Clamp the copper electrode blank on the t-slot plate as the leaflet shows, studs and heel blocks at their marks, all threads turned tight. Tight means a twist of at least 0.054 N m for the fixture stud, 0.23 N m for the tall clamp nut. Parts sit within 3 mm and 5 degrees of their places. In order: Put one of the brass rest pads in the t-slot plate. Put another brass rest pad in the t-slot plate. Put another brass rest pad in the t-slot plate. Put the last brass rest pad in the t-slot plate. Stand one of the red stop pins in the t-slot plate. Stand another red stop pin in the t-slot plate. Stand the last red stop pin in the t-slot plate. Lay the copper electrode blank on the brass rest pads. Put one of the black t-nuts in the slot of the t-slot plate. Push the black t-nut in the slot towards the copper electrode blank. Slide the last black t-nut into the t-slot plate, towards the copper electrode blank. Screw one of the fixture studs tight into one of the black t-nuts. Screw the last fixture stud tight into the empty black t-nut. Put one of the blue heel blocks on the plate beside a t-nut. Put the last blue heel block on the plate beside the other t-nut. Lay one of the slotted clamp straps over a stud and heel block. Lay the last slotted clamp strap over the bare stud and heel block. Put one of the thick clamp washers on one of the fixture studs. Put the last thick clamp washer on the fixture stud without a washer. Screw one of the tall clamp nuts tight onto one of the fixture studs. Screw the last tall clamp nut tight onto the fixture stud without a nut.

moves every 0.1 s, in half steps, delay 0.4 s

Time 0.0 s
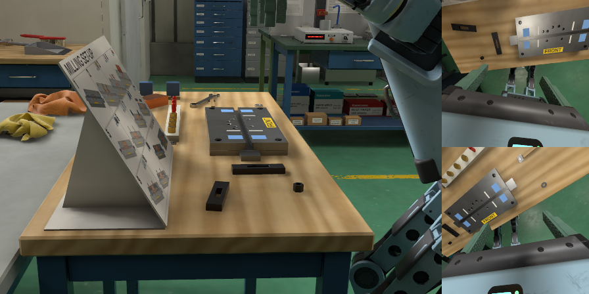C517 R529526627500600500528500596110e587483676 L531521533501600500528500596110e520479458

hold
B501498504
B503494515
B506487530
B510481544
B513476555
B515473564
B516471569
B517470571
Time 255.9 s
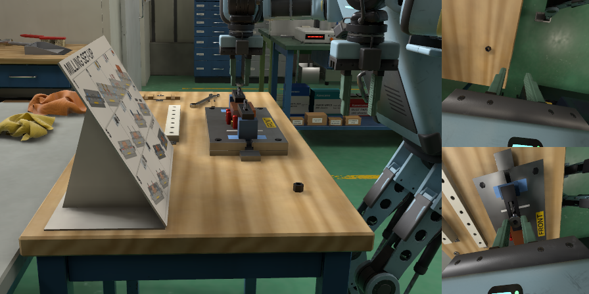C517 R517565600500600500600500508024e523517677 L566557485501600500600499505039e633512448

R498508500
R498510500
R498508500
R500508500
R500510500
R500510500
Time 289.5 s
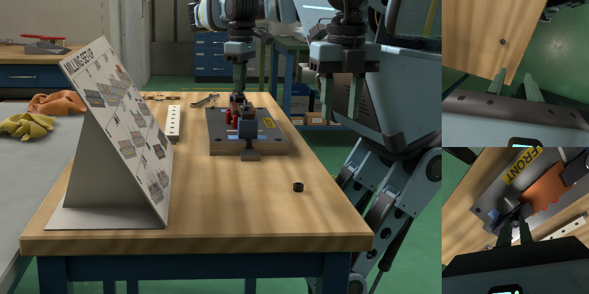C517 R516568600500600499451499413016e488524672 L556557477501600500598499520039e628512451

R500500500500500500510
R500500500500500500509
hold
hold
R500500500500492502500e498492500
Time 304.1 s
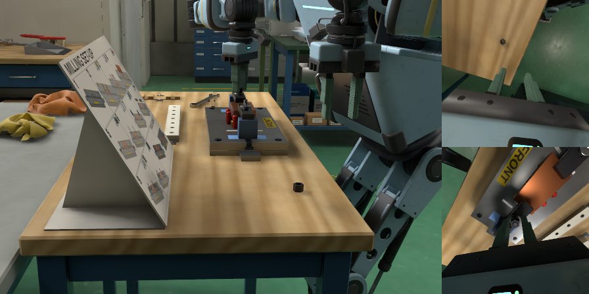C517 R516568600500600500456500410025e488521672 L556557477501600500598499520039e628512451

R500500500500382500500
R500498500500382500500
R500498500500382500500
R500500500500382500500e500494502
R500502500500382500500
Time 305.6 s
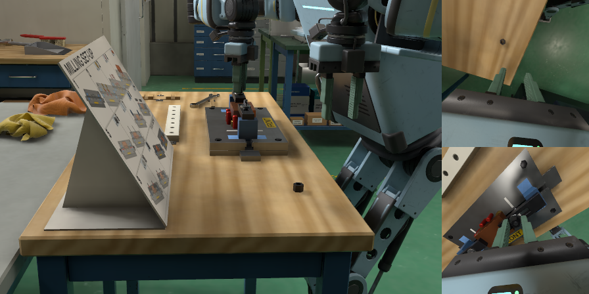C517 R516569600500600500528500596025e487518672 L556557477501600500598499520039e627512451

R498500500500388500500e500494500
R500500500500400500500
R500500500500438500500
hold
R500500500
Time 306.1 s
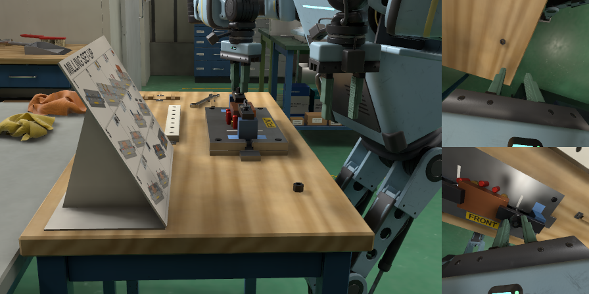C517 R516569600500600499434500575025e487518672 L556557477501600500598499520039e628512451

hold
R500500500500500500475
hold
hold
hold
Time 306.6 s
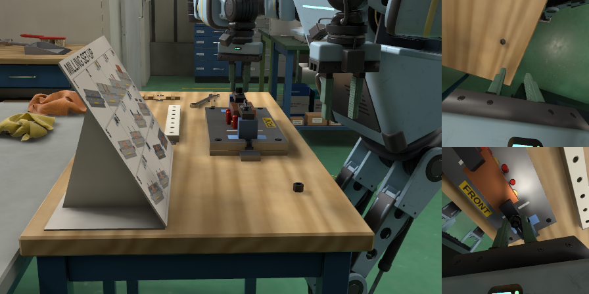C517 R516569600500600499403500526025e487517672 L556557477501600500598499520039e628512451

R500500500500506500500
R500500500500530500500
R500500500500560500500
R500500500500588500500e500498498
R500500500500606500500
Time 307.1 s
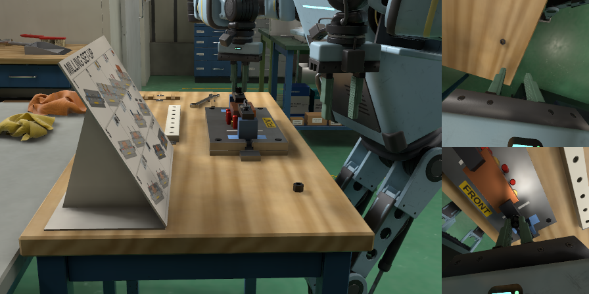C517 R516569600500600499404500526016e487517672 L556557477501600500598499520039e628512451

R500500500500616500500
R500500500500618500500
R500500500500618500500e500498500
R500500500500618500500
R500500500500618500500
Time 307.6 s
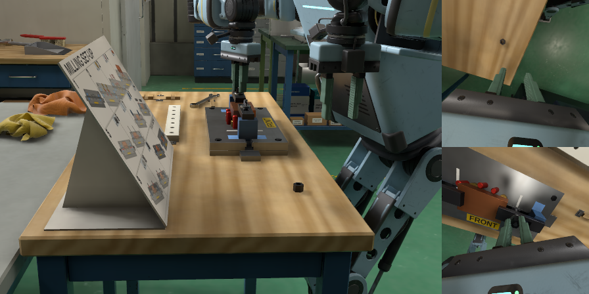C517 R516569600500600500446500584016e487517672 L556557477501600500598499520039e628512451

R500500500498618500500
R500500500498618500500e500500504
R500500498500618500500
R500500498500616500500
R500500500498618500500
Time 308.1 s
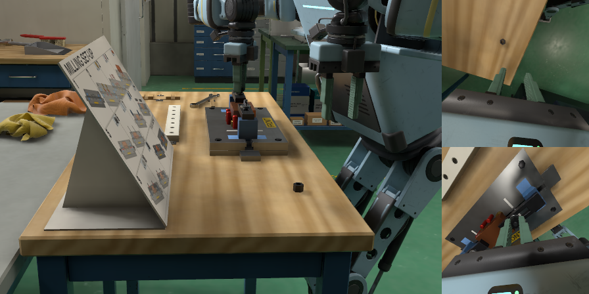C517 R516569600500600500552500585016e487518672 L556557477501600500598499520039e628512451

R500500498498620500500e502500502
R500500498500618500500
R498500500500618500500
R498500500500618500500
R498500500500620500500e500500502
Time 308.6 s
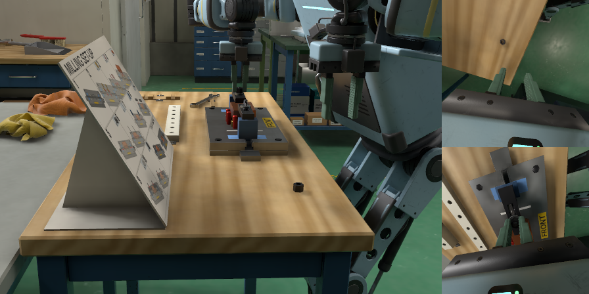C517 R516569600500600500600500492016e487519672 L556557478501600500598499520039e627512451

R498500500498616500500
R498500500498600500500
R498500500500582500500
R498500500500572500500
R498500500500568500500e500498502
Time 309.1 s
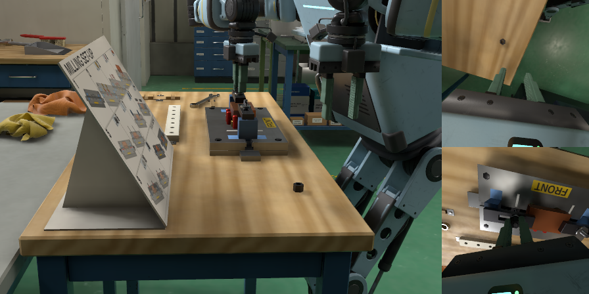C517 R516569600500600500547500412016e487520672 L556557477501600501598499520039e628512451

R498500502500562500500
R498500502500556500500
R498500502500550500500
R498500502500544500500
R498500502500536500500
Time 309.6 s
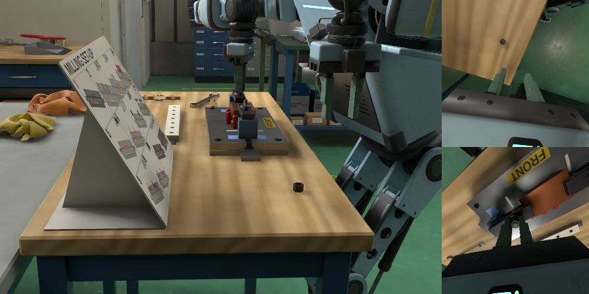C517 R516569600500600500467500406016e488521672 L556557477500600500598499520039e628512451

R498500502500530500500
R498500502500518500500
hold
hold
R498500502500502500511 L494510504500476500492
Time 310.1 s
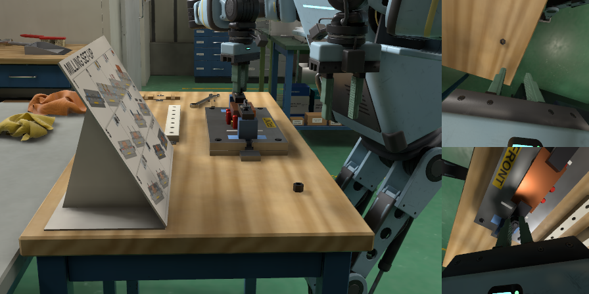C517 R516569600500600500433500426016e488521672 L556557477501600501598499520039e628512451

R498498502 L488522507500452500500
R500488502 L477542511500432500500
R500476502 L469562515500418500500
R496472506 L459582520500412500500
R487472515500496498500 L453592524500412500500
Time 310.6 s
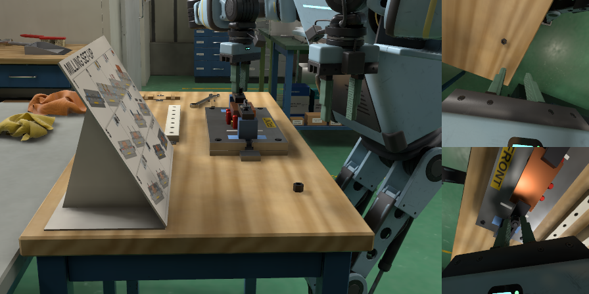C517 R516569600499600500430500429022e488522672 L555557478500600501596499527039e627512451

R472474535500494498500e512478551 L457586522500422500500
R457476558498492500500 L467572517500436500500
R448476582498490500500 L484552509498460500500
R443476602500488500500 L494532504498482502500
R447478614500488500500 L498514502500494502500
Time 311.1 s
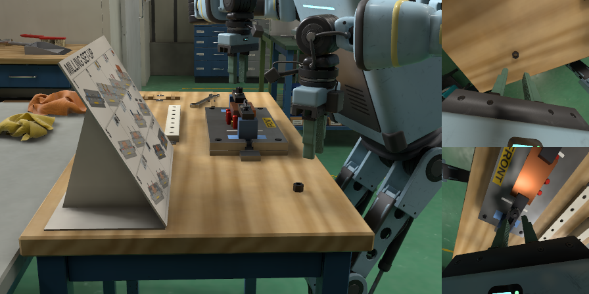C517 R514562603500600500431500428027e488518674 L545578483501600501546499589031e615513448

R455480620500488500500
R468484625500486500500
R480488627502486500500
R492492628502488502500
R500496624500488502500
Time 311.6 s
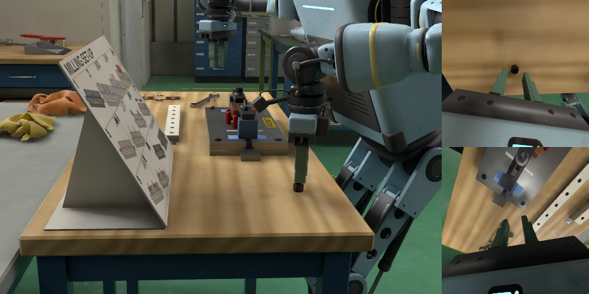C517 R500556628500600499438499422027e501515702 L542588485501600501522499598031e607516448

R509500607500488500500
R514504585502490500500
R511508557502492500500
R507510532500492500500
R501506514
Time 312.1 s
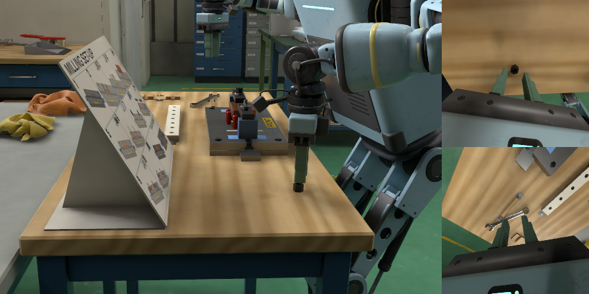C517 R496554662500600499448499415027e532512727 L542588485501600501522499598031e607516448

R500502504
hold
hold
L496510498
L494520496
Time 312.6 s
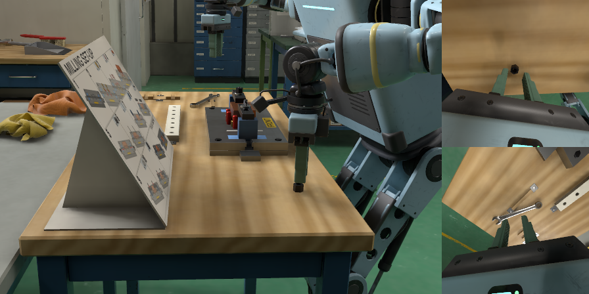C517 R499555673500600499453499412027e548509733 L542588485501600501522499598031e607516448

L494524498
L498522500
L500514500
L500504500500500500469
hold
hold
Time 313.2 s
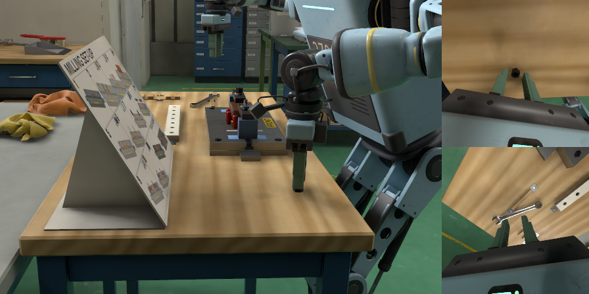C517 R498555673500600499453499412027e548509733 L541592485501600501522499597031e606517448

hold
L500498500
L500490500
L500482504500496500500e498490500
L495474518500486500500
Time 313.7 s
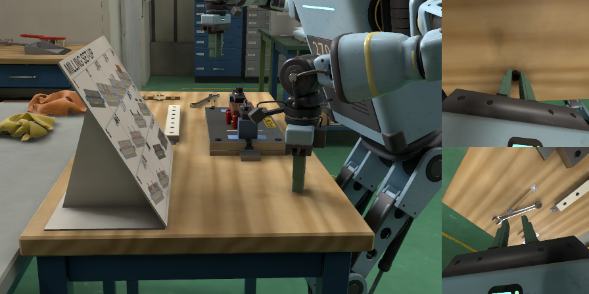C517 R498555673500600499453499412027e548509733 L541594485501600501522499598016e605518448

L488468536500474500500
L481462561500464500500
L474456583500456500500
L472454599500452500500e403492512
L469454607500448500500e389490521
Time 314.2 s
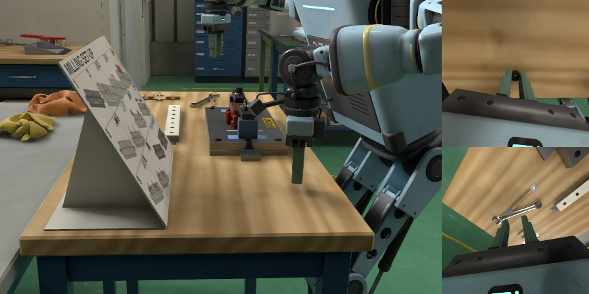C517 R499555673500600499453499412027e548509733 L540589487501600501515499599016e605516447

Re498506500 L467454611500442500500e378486533
L467456613500440500500e374484546
L467460615502438500500e379484555
L467460615502440500500e385482567
L467464615500442500500e388482579
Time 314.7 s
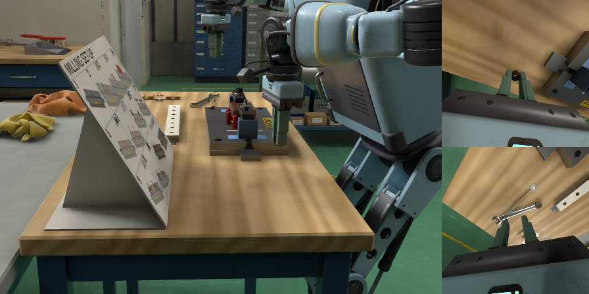C517 R498555673500600499453499412027e548509733 L534578509501600500476500597016e583515450

L467466611500444502500e400478586
L471474603502448502500
L476480589502454500500
L481492565502462500500
L486502543500468500500
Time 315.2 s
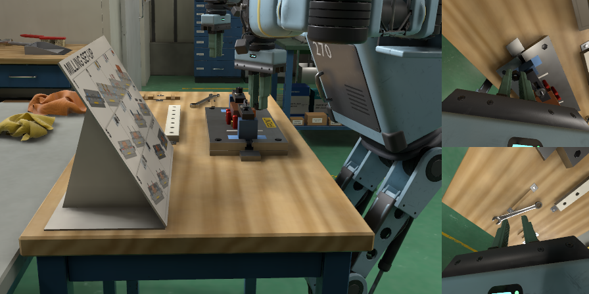C517 R498555673500600499453499412027e547510733 L525567540501600500428501570016e550510467

L493512522500482502500
L498516506500494502500
L500512500502498500500
hold
L500500500500500500500
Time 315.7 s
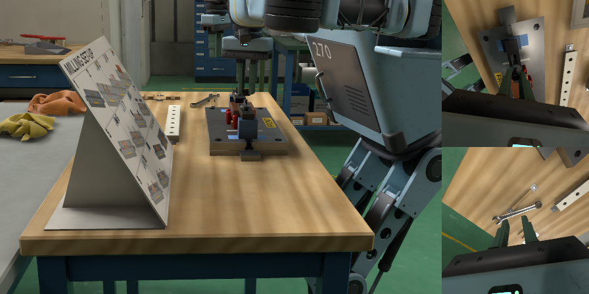C517 R498555673500600499453499412027e547510733 L519563562501600500406501534016e534507485

hold
hold
hold
L500500498
L500504498
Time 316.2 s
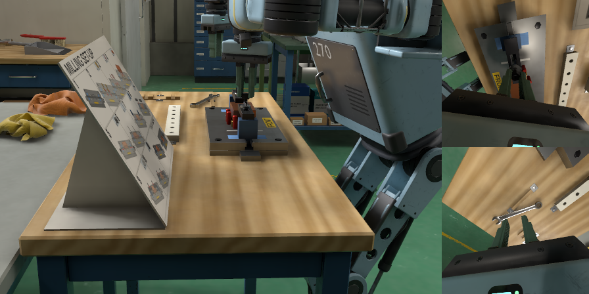C517 R498555673500600499453499412027e547510733 L519565562501600501405501533016e533509486

L500508498
L500510498
L500508498
L500508500
L500510500
L500508500
L500506500
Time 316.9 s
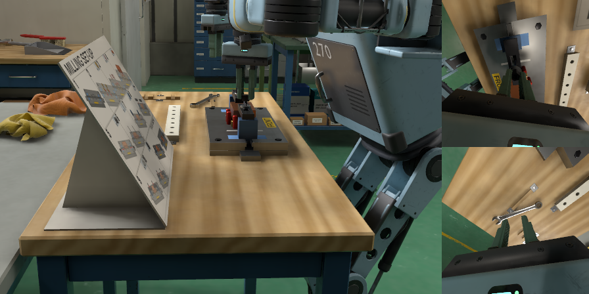C517 R498555673500600499453499412027e547510733 L519567562501600501406501533016e534510486

L500506500498500500500
L500500500500500500500
hold
hold
hold
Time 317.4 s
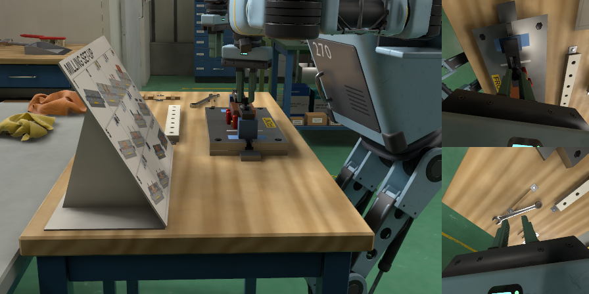C517 R499555673500600499453499412027e547510733 L519568562501600501406501533016e534511485

hold
hold
L500500500498536500500
L500500500498574500500
L500500500500598500500
L500500500500612498500e500498500
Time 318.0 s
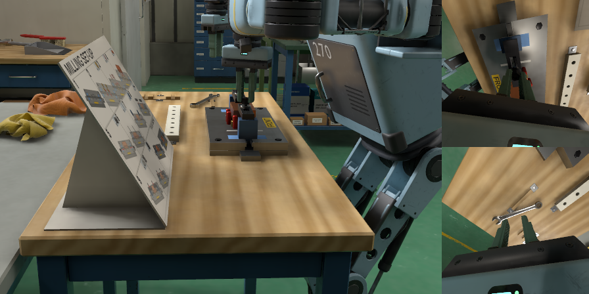C517 R498555673500600499453499412027e547510733 L519568562501600501406501533016e534511485

L500500500500616498500
L500500500500616500500
L500500500500618500500
L500500500500618500500e500496500
L500500500500618500500
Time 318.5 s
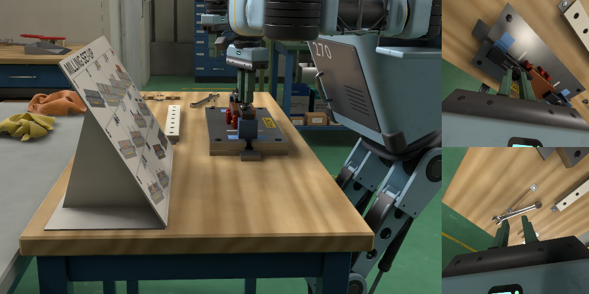C517 R498555673500600499453499412027e547510733 L519568562501600500458500591016e533511486

L500500500500618500500
L500500500500618498500
L500500500500618498500e500496500
L500500500500618500500
L500500500500618500500
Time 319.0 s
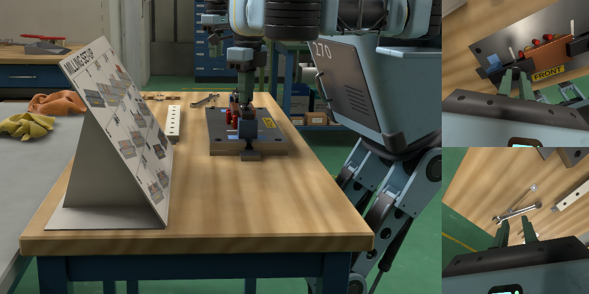C517 R498555673500600499453499412027e547510733 L519568562501600501562499578016e533511486

L500500500500618500500
L500500500500618500500e500498500
L500500500500618500500
L500500500500618500500
L500500500500618500500e500498500
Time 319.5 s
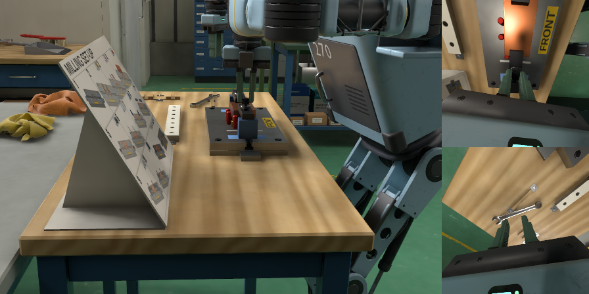C517 R498555673500600499453499412027e547510733 L519568562501600500598499479016e533512486

L500500500500618500500
L500500500500618500500
L500500500500618500500
L500500500500618498500e500496500
L500500500500616498500
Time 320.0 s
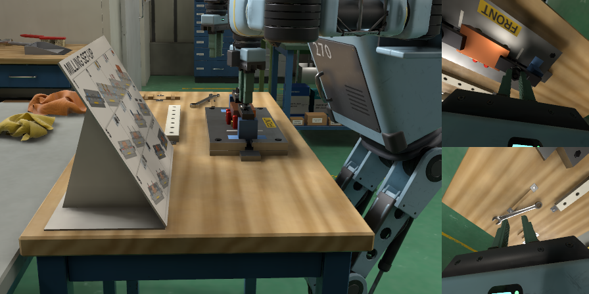C517 R498555673500600499453499412027e547510733 L519568562501600500524500403016e533512486

L500500500500604500500
L500500500500588500500
L500500500500552500500
hold
hold
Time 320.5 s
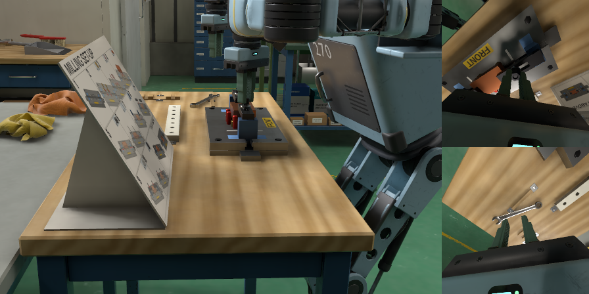C517 R498555673500600499453499412027e547510733 L519568562501600500425501434016e533512486

L500500500500500500500
hold
L500500500500500500510
L500500500500500500509
hold
hold
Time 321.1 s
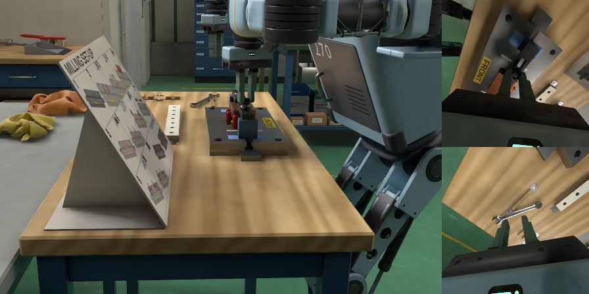C517 R498555673500600499453499412027e547510733 L519569562501600500408501461016e533512486

L500500500500494500500
L500500500500456500500e500494500
L500500500500416500500
L500500500500394500500
L500500500500386500500
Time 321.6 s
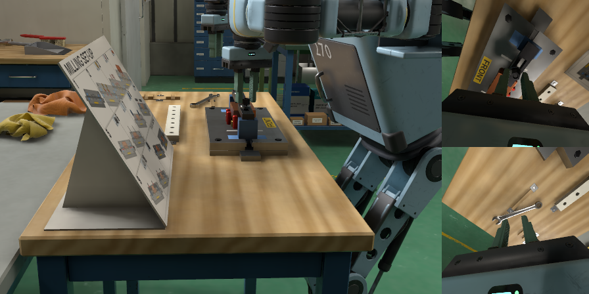C517 R498555673500600499453499412027e547510733 L519569562501600500408501460025e533512486

L500500500500382500500e500496498
L500500500500382500500
L500500500498382500500
L500500500498382502500
L500500500500384502500e500496500
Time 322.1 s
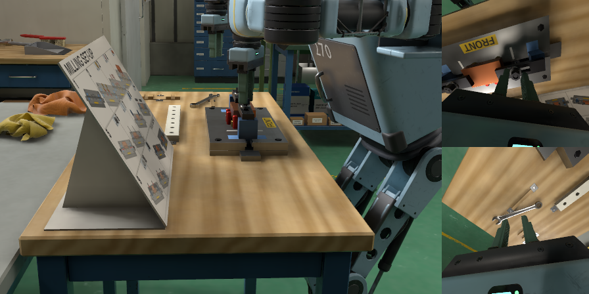C517 R498555673500600499453499412027e547510733 L519568562501600501460501409025e533513486

L500500500500382500500
L500500500500382500500
L500500500500382500500e500496500
L500500500500382500500
L500500500500384500500
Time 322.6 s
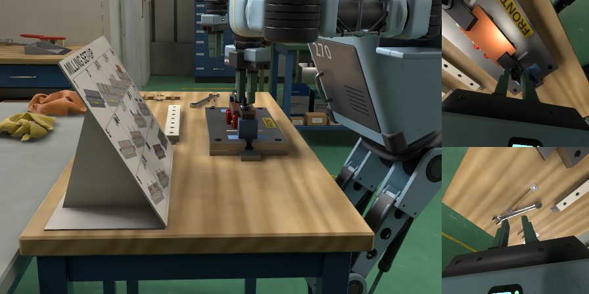C517 R498555673500600499453499412027e547510733 L519569562501600500564500423025e533512486

L500500500500382502500
L500500500500382502500e500496502
L500500500500382500500
L500500500500382500500
L500500500500382500500
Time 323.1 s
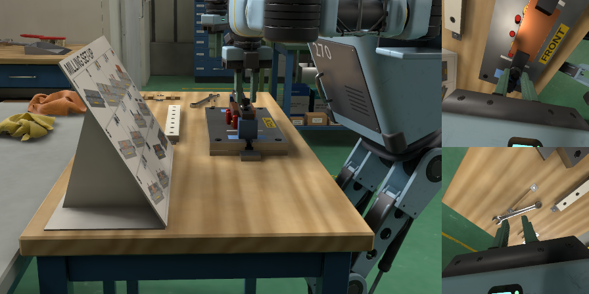C517 R498555673500600499453499412027e547510733 L519569562501600501594499534025e533512486

L500500500500384500500e500496500
L500500500500382500500
L500500500500384500500
L500500500500388500500
L500500500500400502500e500494500
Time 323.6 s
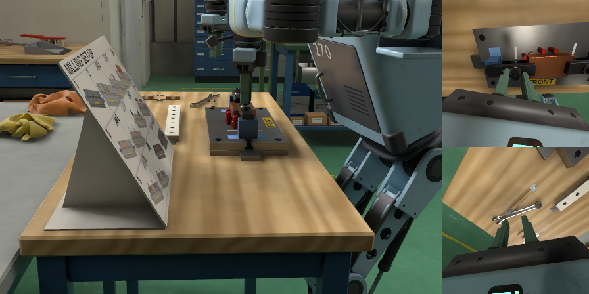C517 R498555673500600499453499412027e547510733 L519569562501600500522500598025e533512486

L500500500500438502500
hold
hold
hold
L500500500500500500475
